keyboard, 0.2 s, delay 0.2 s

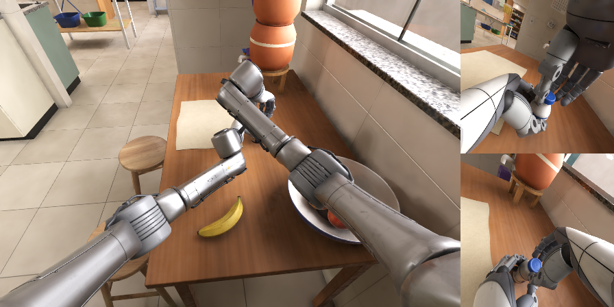R 103 493 698, 0 100 0, 64 0 76, 32, tips 15 26 134, 25 74 135, 6 74 135, -11 74 131. L 105 545 699, 78 50 38, 44 0 -90, 34, tips 14 -24 134, 25 -74 135, 6 -75 135, -11 -71 131. Camera 602, 0 70 72, 100 0 0

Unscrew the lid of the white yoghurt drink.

R> x20 thumb 2 20 -6 index -2 -11 -4 middle 0 -5 -3 L> x15 ring 0 -1 0
